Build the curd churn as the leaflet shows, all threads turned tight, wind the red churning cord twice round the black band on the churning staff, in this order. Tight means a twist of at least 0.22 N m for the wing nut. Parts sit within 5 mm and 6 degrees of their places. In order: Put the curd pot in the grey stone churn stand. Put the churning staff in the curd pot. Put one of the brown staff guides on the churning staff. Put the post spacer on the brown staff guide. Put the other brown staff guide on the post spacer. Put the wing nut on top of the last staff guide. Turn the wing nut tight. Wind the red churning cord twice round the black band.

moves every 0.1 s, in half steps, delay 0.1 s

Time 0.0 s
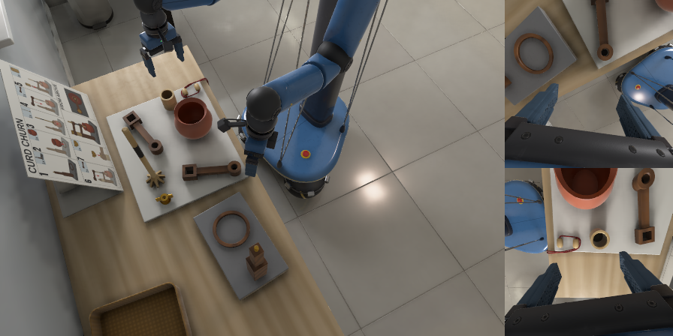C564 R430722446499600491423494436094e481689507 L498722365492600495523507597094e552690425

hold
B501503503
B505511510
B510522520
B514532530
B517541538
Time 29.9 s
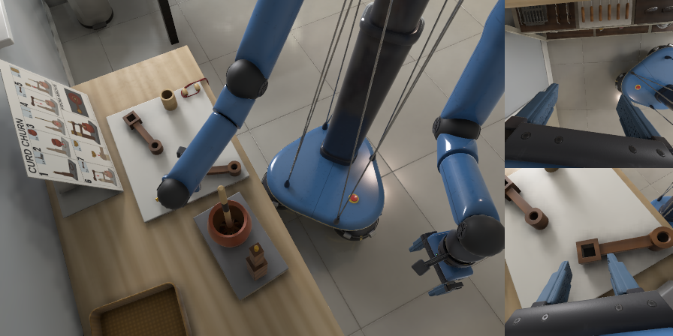C564 R448747364495582558600500508058e494671391 L598722289495600492478507597094e620690367

R498536516
R500524504
R500512500
hold
hold
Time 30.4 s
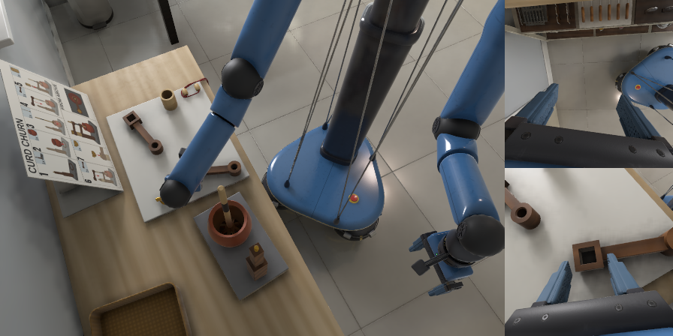C564 R447756368496582558600499508058e492669390 L598722289495600491478507597094e620690367

R500500500500500500460
R500500500500500500460
R500498500500500500460
hold
R500500500500500500460
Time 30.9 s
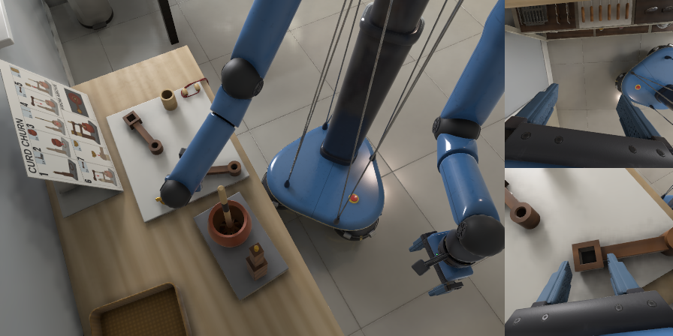C564 R447756368496582558600499508052e492669390 L598722289495600491478507597094e620690367

R500500500500500500490
R500500500500500500490
R500500500500500500490
hold
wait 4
R500486500
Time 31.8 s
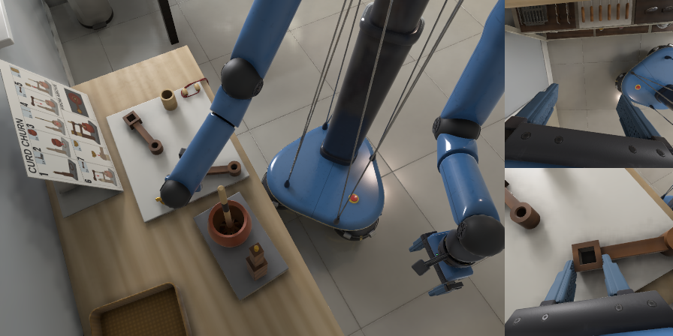C564 R447756367496582558600499508043e491668389 L598722289495600492478507597094e620690367

R498466498498498500500
R491442491498488500500
R482422482498478500500
R477414464496466500500
R477412448496454500500
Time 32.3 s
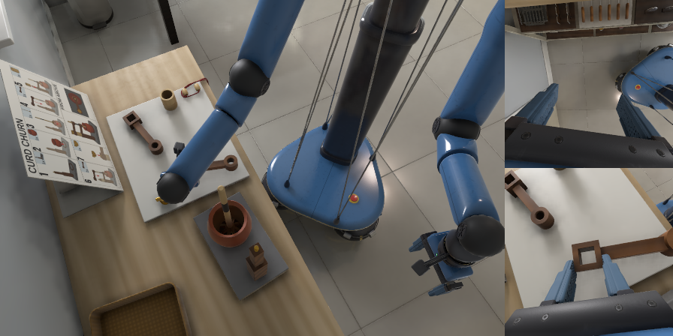C564 R445744365491583555599499517043e496675395 L598722289495600492478507597094e620690367

R482414438496448498500
R488414435496444498500
R496414433496442498500
R504416432496442496500
R513418431496440496500
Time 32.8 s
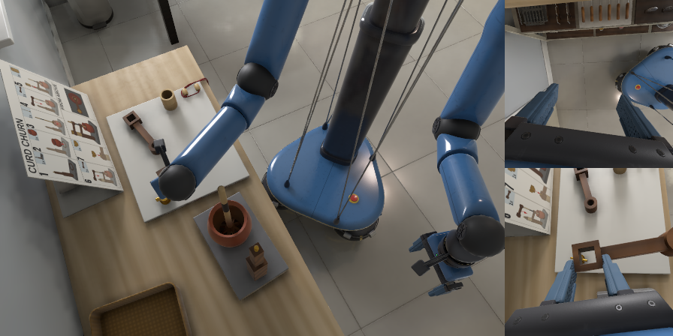C564 R441720348468586541578499562043e501676393 L598722289495600492478507597094e620690367

R521420430498440498500
R529424430500442500500
R537426431500442500500
R544430434500442500500
R552432435500444502500
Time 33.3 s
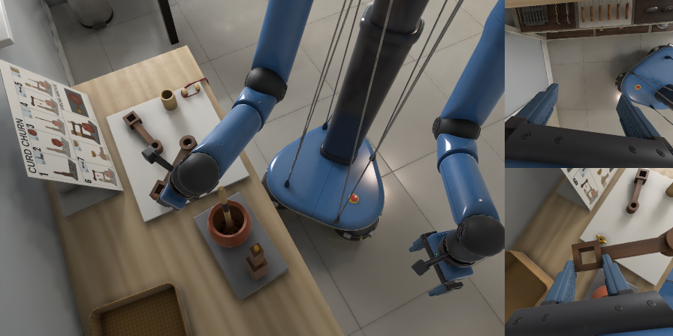C564 R448698329453587516532499595043e506674388 L598722289495600492478507597094e620690367

R562436438500448504500
R570442442500452504500
R574448445500454504500
R578450445499456506500
R584454446497460506500
